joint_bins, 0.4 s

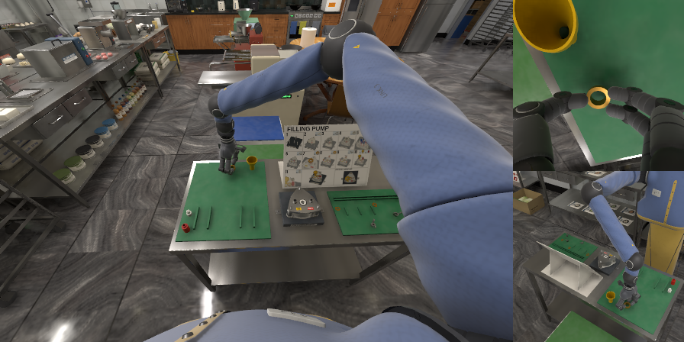R joints 101 3 -123 84 -59 14 12, 803 105 37, 1 0 -100, -94 35 -1, 28, tips 0 -28 159, 15 23 160, -15 23 160. Torso joints 787. Base. Camera 139 -5 722, 68 -2 -73, -3 -100 0

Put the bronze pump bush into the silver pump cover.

132 128 127 130 128 131 129 22 128 128 128 128 128 128 128 128 128 128 128 128 128
